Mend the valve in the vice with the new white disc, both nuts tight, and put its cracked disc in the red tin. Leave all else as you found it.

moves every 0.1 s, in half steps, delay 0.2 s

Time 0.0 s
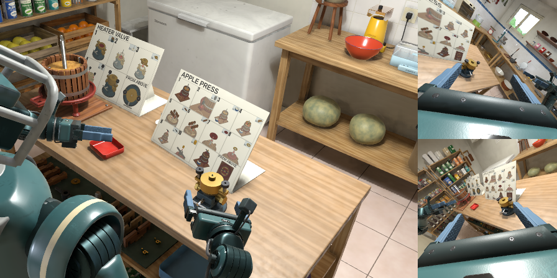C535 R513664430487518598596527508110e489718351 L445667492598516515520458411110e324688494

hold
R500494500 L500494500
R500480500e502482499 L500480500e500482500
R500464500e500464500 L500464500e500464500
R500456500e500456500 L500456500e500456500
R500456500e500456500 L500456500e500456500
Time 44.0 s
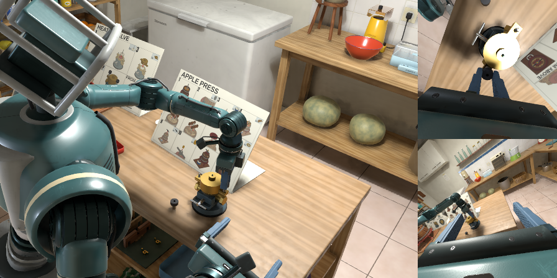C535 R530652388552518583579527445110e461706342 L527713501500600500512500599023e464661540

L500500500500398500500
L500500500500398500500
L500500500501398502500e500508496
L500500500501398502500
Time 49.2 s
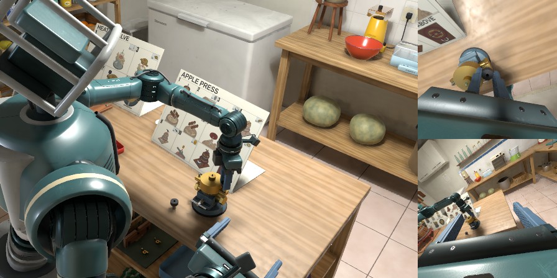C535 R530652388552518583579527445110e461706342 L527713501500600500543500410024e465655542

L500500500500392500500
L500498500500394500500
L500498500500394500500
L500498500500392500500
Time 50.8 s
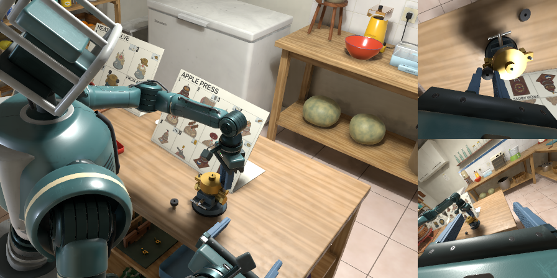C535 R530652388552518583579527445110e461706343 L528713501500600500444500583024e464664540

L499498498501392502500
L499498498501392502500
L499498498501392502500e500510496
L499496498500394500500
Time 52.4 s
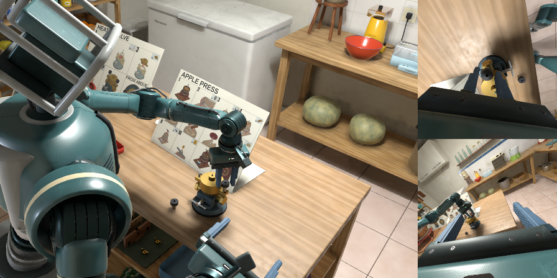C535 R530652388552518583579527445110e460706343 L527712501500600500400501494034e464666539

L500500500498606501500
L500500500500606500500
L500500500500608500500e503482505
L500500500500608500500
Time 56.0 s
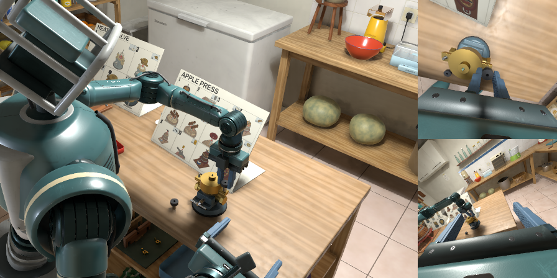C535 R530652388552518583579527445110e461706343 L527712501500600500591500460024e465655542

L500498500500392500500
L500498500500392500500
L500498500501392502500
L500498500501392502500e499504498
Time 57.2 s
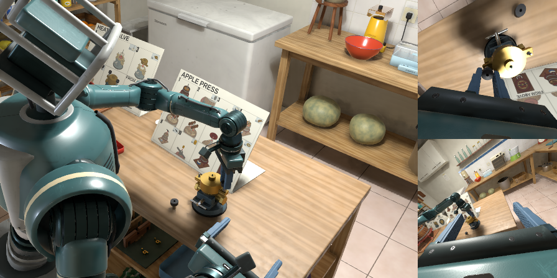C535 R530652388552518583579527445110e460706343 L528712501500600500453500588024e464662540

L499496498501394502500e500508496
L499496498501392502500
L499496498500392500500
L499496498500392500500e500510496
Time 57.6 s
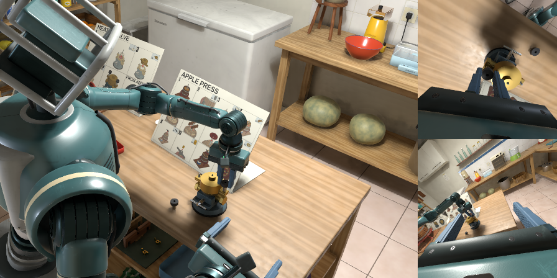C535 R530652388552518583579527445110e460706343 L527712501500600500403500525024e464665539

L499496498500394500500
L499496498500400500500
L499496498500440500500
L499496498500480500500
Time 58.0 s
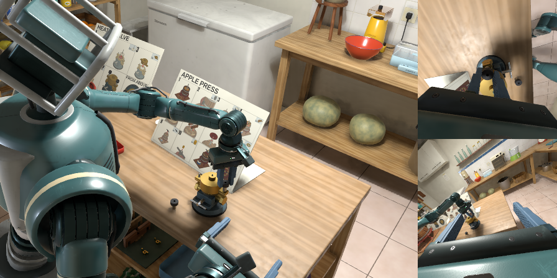C535 R530652388552518583579527445110e461706343 L527712501500600500415500448024e463668538

hold
hold
L499498498500514500510
L499498498498536501500
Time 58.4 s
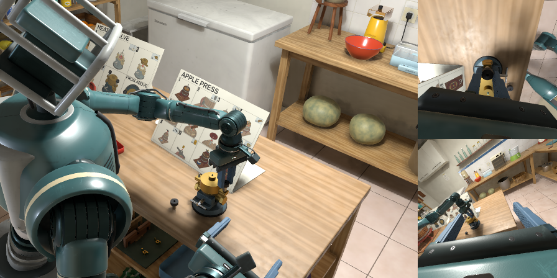C535 R530652388552518583579527445110e461706343 L527712501500600500420501440024e463669538

L499498498498568501500
L499502503500592500500e502482508
L499502503500604500500
L500500500500606500500
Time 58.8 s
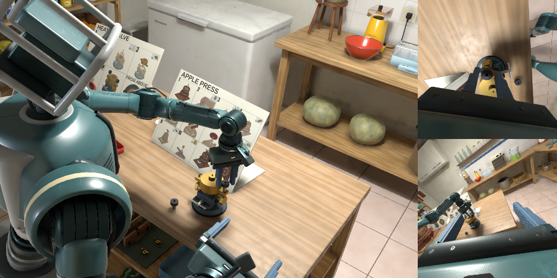C535 R530652388552518583579527445110e460706343 L527712501500600500401500484034e464666538

L500500500500608500500
L501500502500608500500
L500500500500608500500e501482506
L500500500500608500500
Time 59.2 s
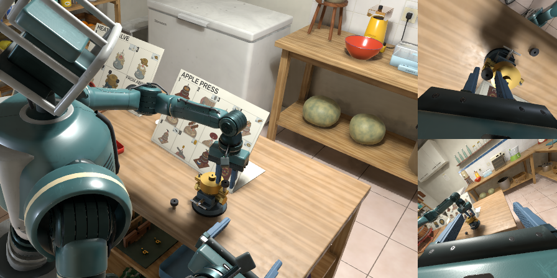C535 R530652388552518583579527445110e460706343 L527712501500600500421500561034e464664539

L500500500500608500500
L500500500500606500500
L500500500500606500500
L500500500500608500500e502486504
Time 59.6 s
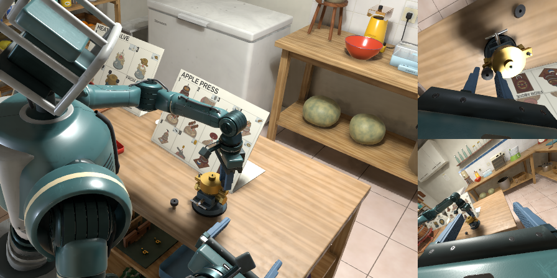C535 R530652388552518583579527445110e460706343 L527712501500600500492500600034e464661540

L500500500498608501500
L500500500500608500500
L500500500500608500500
L500498500500606500500e502484504
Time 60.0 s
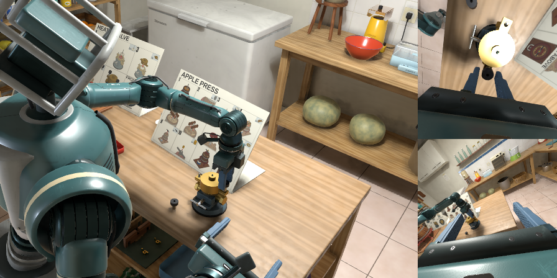C535 R530652388552518583579527445110e460706343 L527712501500600500568500574034e465658541

L501500502500606500500
L500500500500606500500
L500500500500606500500
L500500500500606500500
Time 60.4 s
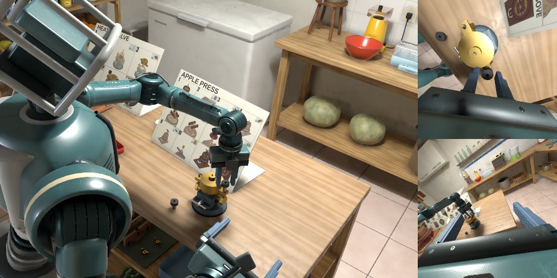C535 R530652388552518583579527445110e461706342 L527712501500600500600500500034e465656541

L500500500498608501500e501488502
L500500500498606501500
L500498500500608500500
L500500500500608500500
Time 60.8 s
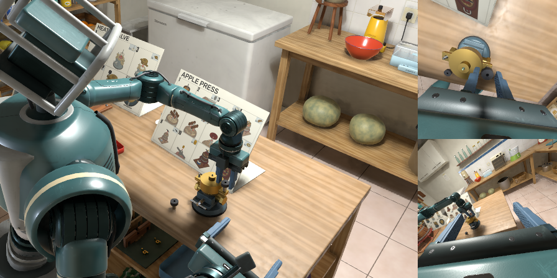C535 R530652388552518583579527445110e461706343 L527712501500600500569500427034e465654542

L500500500500608500500
L500500500499600498500e503490501
L500500500499562498500
L500500500500522500500
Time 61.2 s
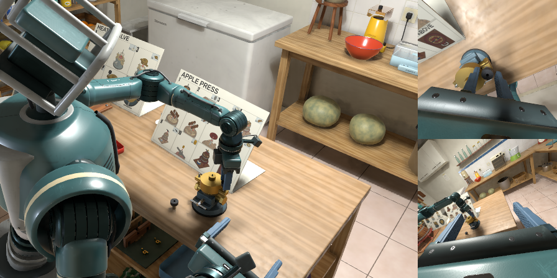C535 R530652388552518583579527445110e461706343 L527712501500600500495500400034e465653542

hold
L500500500
L500500500500496500465
L500500500500484500500
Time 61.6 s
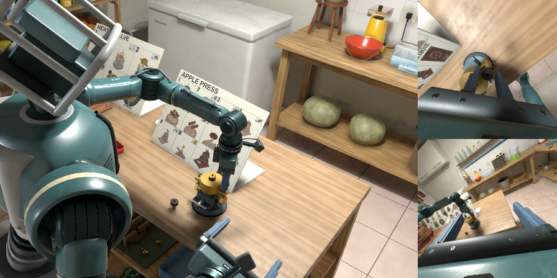C535 R530652388552518583579527445110e461706343 L527712501500600500485500401034e465652542

L501500502500466500500
L500500500500436500500
L500500500500406500500
L500500500500396500500e500502500
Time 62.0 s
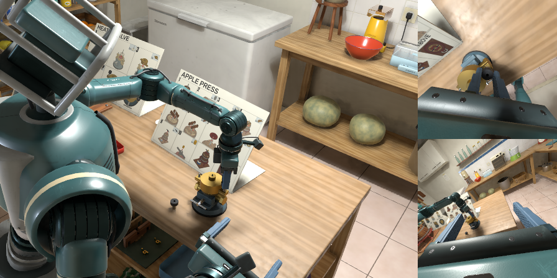C535 R530652388552518583579527445110e461706343 L527712501500600500514500401024e465653542

L500500500500392500500
L500500500500392500500
L500500500500392500500
L500500500500392500500
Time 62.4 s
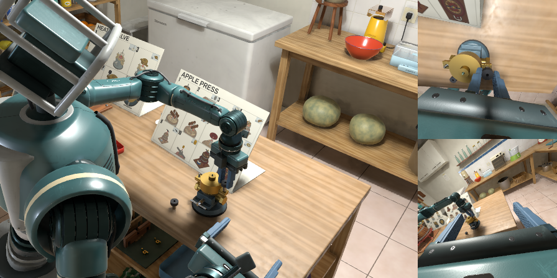C535 R530652388552518583579527445110e461706342 L527712501500600500582500442024e465655542

L500500500500392500500e500500500
L500500500500394500500
L500500500501392502500
L500500500501394502500
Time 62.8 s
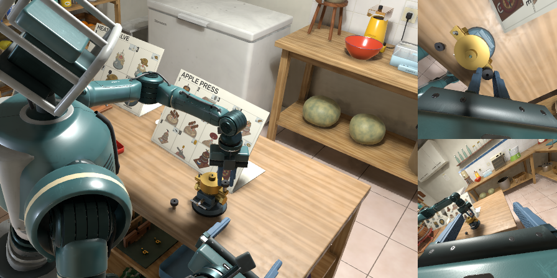C535 R530652388552518583579527445110e461706342 L527712501500600500598500521024e465656542

L500500500500392500500
L500498500500392500500
L500498500500392500500
L500498500500394500500e499506498
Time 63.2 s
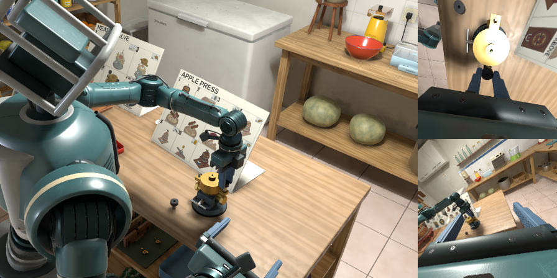C535 R530652388552518583579527445110e461706342 L527712501500600500551500586024e465659541

L500498500500392500500
L500498500500392500500
L500498500500394500500
L500498500500392500500e501506497
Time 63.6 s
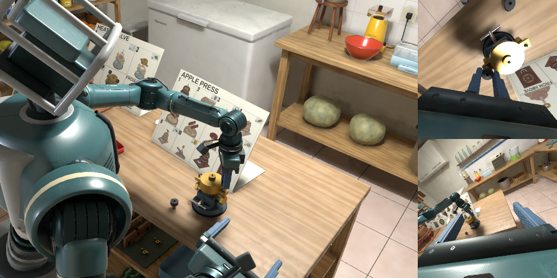C535 R530652388552518583579527445110e460706343 L527712501500600500472500596024e464661540

L500498500500394500500
L500498500501392502500
L500498500501394502500
L500498500500394500500
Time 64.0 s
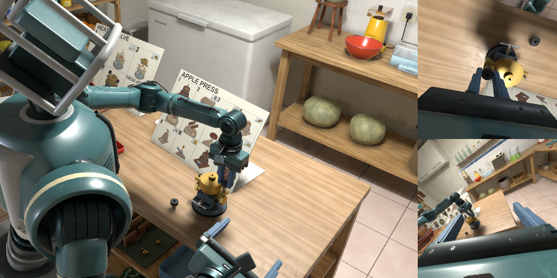C535 R530652388552518583579527445110e461706343 L527712501500600500410500544024e464664539

L500498500500392500500e498510496
L500498500500392500500
L500498500500400500500
L500498500501438502500
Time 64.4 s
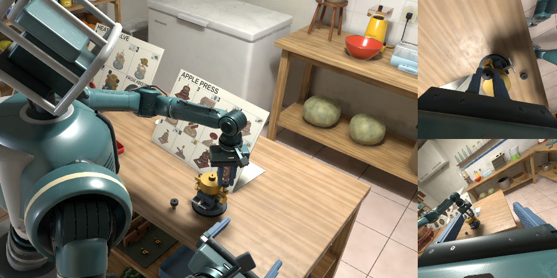C535 R530652388552518583579527445110e460706343 L527712501500600500407500464024e464667538

L500498500501480502500
L500498500500496500500
hold
hold
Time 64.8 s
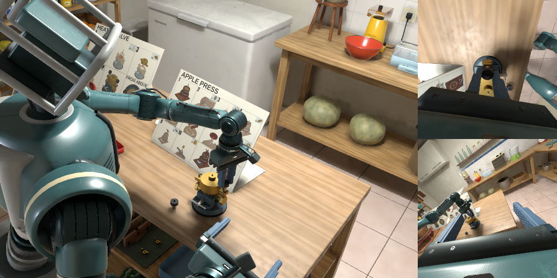C535 R530652388552518583579527445110e460706343 L527712501500600500420500440024e464668537

L500498500500516500510
L500500500500536500500
L498500501500566500500e502484508
L498502501500594500500
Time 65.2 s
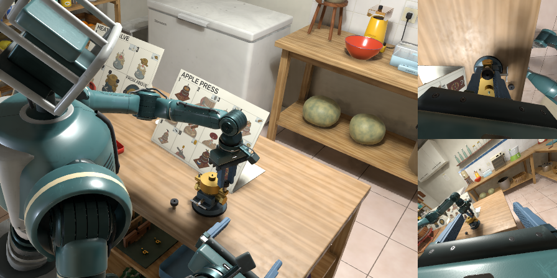C535 R530652388552518583579527445110e460706343 L528712501500600500413500451034e464668538

L500500500500606500500
L499500498498608501500
L500500500498608501500
L500502500500606500500e503482505
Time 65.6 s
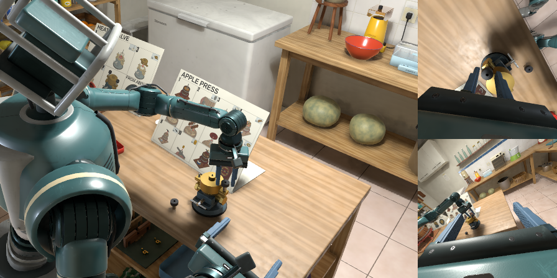C535 R530652388552518583579527445110e461706343 L527712501500600500403500526034e464665539

L500500500500610500500
L500498500500608500500
L500500500500608500500
L500500500500608500500
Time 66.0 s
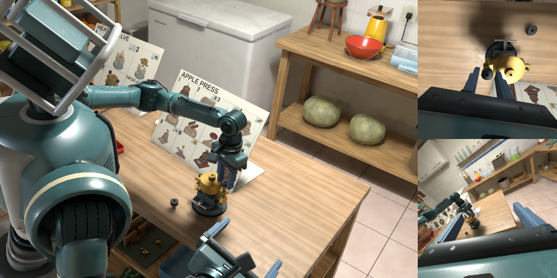C535 R530652388552518583579527445110e461706343 L527712501500600500453500588034e464661540

L500500500500608500500e502484504
L500500500500608500500
L501500502500608500500
L500500500498608501500
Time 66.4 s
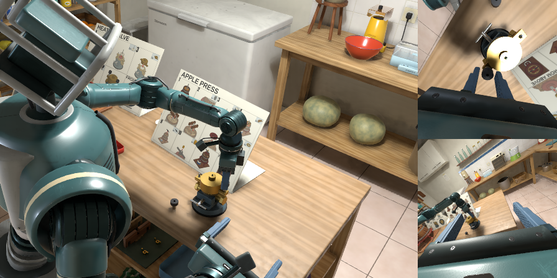C535 R530652388552518583579527445110e460706343 L527712501500600500534500594034e465659541

L500500500498608501500
L500500500500608500500e500484504
L500500500500608500500
L500498500500608500500
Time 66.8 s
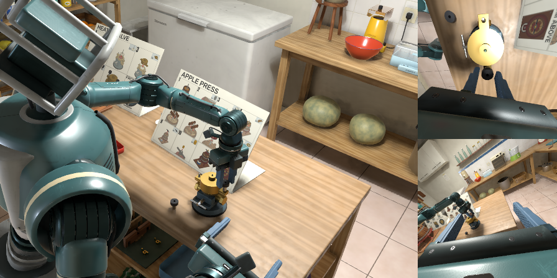C535 R530652388552518583579527445110e460706343 L527712501500600500593500538034e465656541

L500500500500608500500
L500500500500608500500
L500500500500608500500
L500500500499600498500e503490501
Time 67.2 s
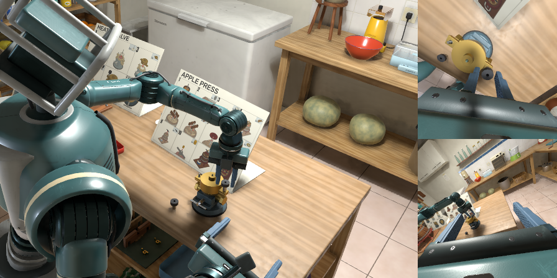C535 R530652388552518583579527445110e461706343 L527712501500600500590500457034e465655541

L500500500499562498500
L500500500500522500500
hold
L500500500
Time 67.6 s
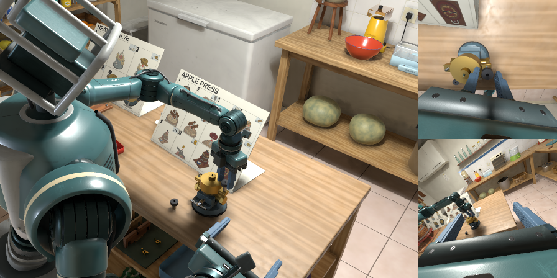C535 R530652388552518583579527445110e460706343 L527712501500600500560500420034e465654542

L500500500500496500466
L500500500500484500500
L500502500500466500500
L501500502500434500500
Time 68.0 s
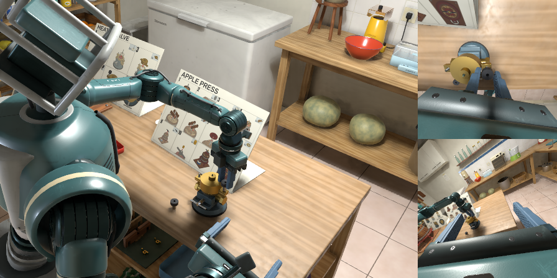C535 R530652388552518583579527445110e460706343 L527712501500600500564500423025e465654542

L501500502500406500500e500502500
L500500500500394500500
L500500500500392500500
L500500500500392500500
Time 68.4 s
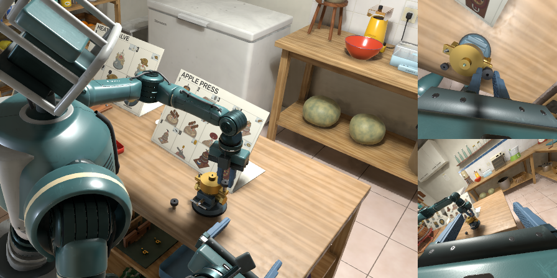C535 R530652388552518583579527445110e461706343 L527712501500600500597500477024e465655542

L500500500500392500500
L500500500500390500500e500502500
L500500500500392500500
L500500500500392500500
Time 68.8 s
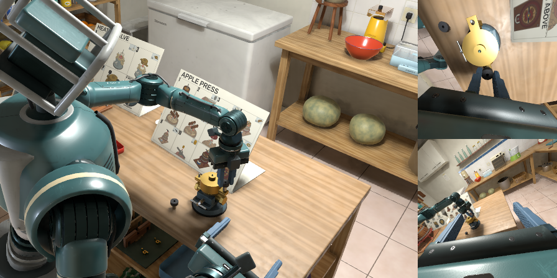C535 R530652388552518583579527445110e461706342 L527712501500600500583500556024e465657541

L500498500500392500500
L500498500501392502500
L498498501501392502500
L498498501500392500500e497508499
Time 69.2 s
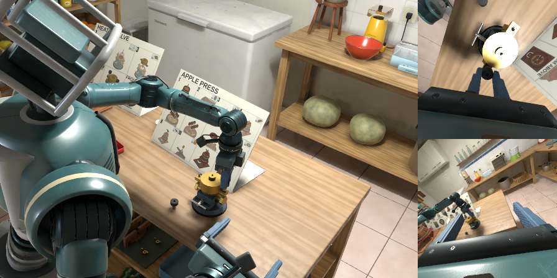C535 R530652388552518583579527445110e461706342 L528712501500600500514500599024e465659541

L500498500500390500500
L500498500500392500500
L500498500500392500500
L500498500502392499500e501506497
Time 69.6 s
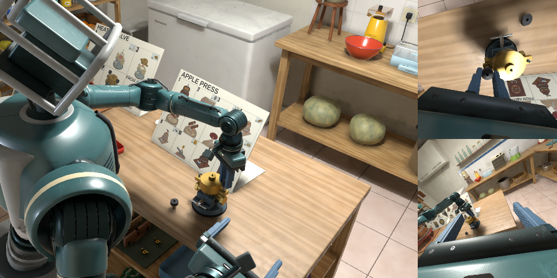C535 R530652388552518583579527445110e460706343 L527712501500600500437500577024e464662540

L500498500501390502500
L500498500501392502500
L499500498500394500500
L497500499502392499500
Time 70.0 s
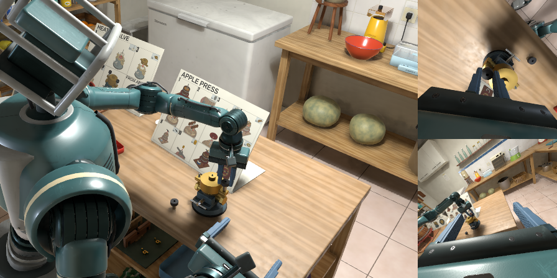C535 R530652388552518583579527445110e461706343 L528711501500600500400500505024e464664539

L500500500500400500500e498510496
L500500500500438500500
L500500500500478500500
hold
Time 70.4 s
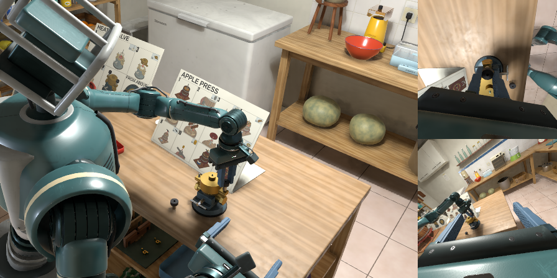C535 R530652388552518583579527445110e461706343 L527711501500600500419500441024e464667538

L500500500
L500498500
L500488500
L499480498500504500500
L505486488500522500500
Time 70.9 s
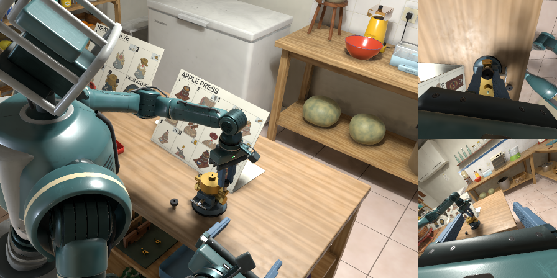C535 R530652388552518583579527445110e460706343 L527710501500600500420500440024e464667538

L511498474500544500500
L515522460500566500500
L518542452500582500500
L519554449500590500500
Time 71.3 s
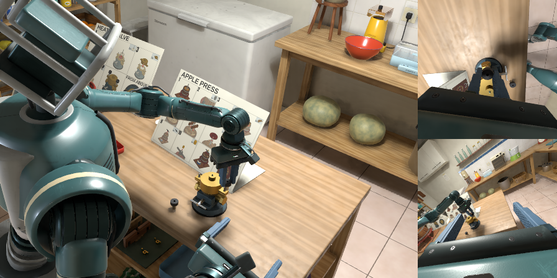C535 R530652388552518583579527445110e460706343 L530710496500600500405500469024e467666535

L518558452499594498500e522508464
L518560457499596498500e518506466
L514560463499590498500e517512464
L509554475500566500500e508514473
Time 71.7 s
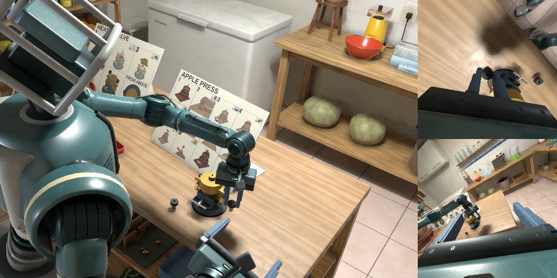C535 R530652388552518583579527445110e461706343 L534723485500600500408500539024e472668526

L505544488500542500500e502512483
L503522496499520498500
L499508498
hold
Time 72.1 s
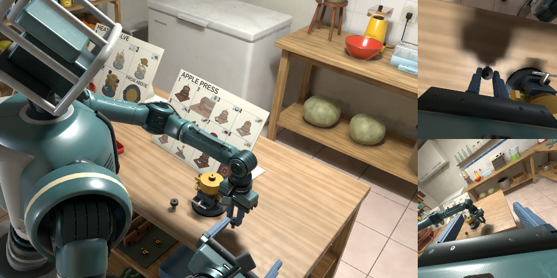C535 R530652388552518583579527445110e460706343 L535733482500600500427500569024e473670522

hold
L500506500
L500512500
L500514500
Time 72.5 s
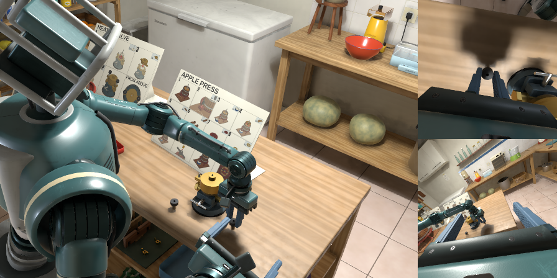C535 R530652388552518583579527445110e460706343 L535733482501600500427500569024e473671522

L500512500
hold
hold
L500504500500500500540
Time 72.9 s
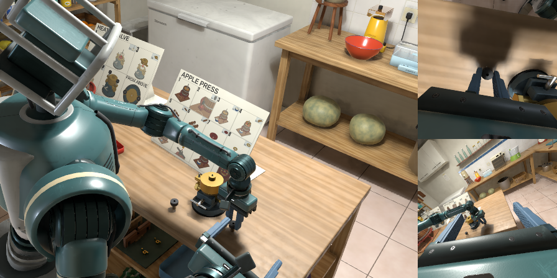C535 R529652388552518583579527445110e460706343 L535735482500600500427500569024e473672522

L500504500500500500540
L500502500500500500540
L500498500500500500540
L500498500500500500540
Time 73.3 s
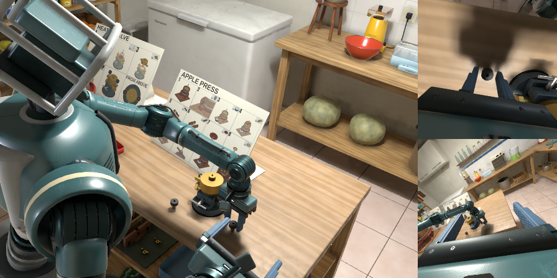C535 R530652388552518583579527445110e460706343 L535736482500600500427500569047e473672521

hold
hold
hold
hold
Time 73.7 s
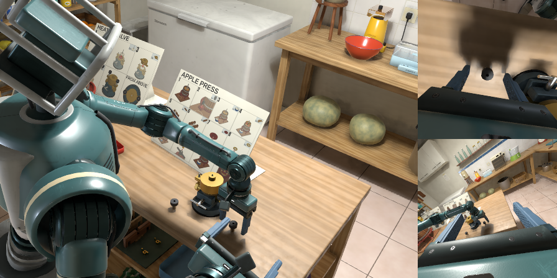C535 R530652388552518583579527445110e460706343 L535736482500600500427500569083e473672521

hold
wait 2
L500492500
L500474500
L499454503
